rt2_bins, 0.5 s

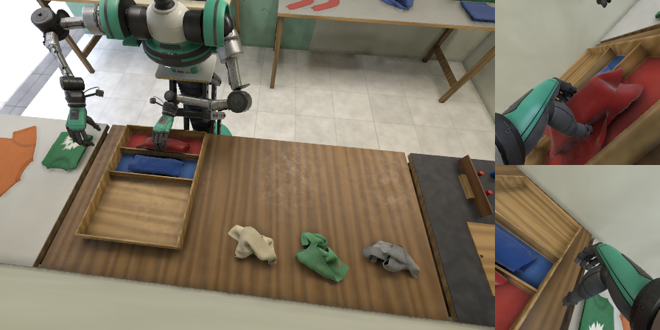R 450 -298 175, 10 2 -99, 99 8 10, 72, tips 13 -7 124, 22 80 126, 4 81 125, -13 79 122, -28 80 109. L 374 -52 64, 42 -2 -91, -88 22 -41, 70, tips 18 -2 125, 21 -92 128, 4 -84 127, -13 -83 122, -28 -84 109. Base. Camera 930 423 962, -47 -5 -88, -11 99 1

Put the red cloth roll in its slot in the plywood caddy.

0 128 128 128 128 128 128 62 128 128 128 128 128 128 128 128 128 128 128 128 128 128 128 149 128 154 128 130 128 107 128 128 128 128 128 128 128 128 128 128 128 128 128 128 128 128 128 128
